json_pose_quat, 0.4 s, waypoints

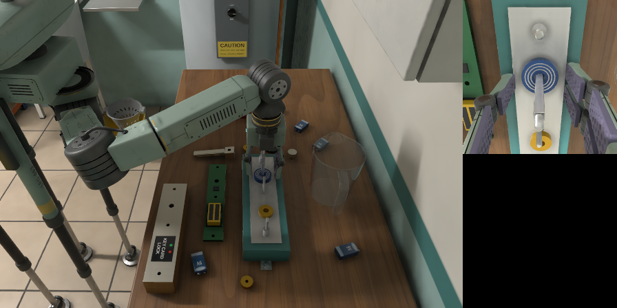R 735 -124 82, 0 0 -100, 100 8 0, 56. Base. Camera 730 -742 702, -9 73 -68, 99 10 -2
{"arm": {"position": [0.735, -0.124, 0.082], "rotation": [0.000, 0.677, 0.736, 0.001], "gripper": 0.056}, "base": [0.000, 0.000, 0.000]}

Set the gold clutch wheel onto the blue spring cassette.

{"arm": {"position": [0.740, -0.178, 0.103], "rotation": [0.001, 0.680, 0.734, 0.002], "gripper": 0.046}}
